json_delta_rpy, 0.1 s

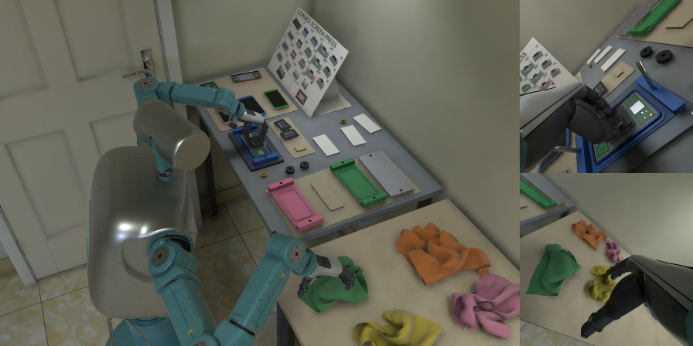R 474 -370 194, 0 0 -100, 100 0 0, 96, tips 15 -12 123, 21 106 124, 4 106 125. L 475 422 46, 1 0 -100, -98 -18 -1, 28, tips 15 -25 125, 21 -67 125, 4 -69 125. Base. Camera 163 -1114 1318, 15 72 -68, 97 -23 -2

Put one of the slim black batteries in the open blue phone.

{"left": {"position": {"x": -0.3, "y": -0.1, "z": -0.4}, "rotation": {"roll": 0.0, "pitch": 0.0, "yaw": 0.2}, "grip": 0.14}}
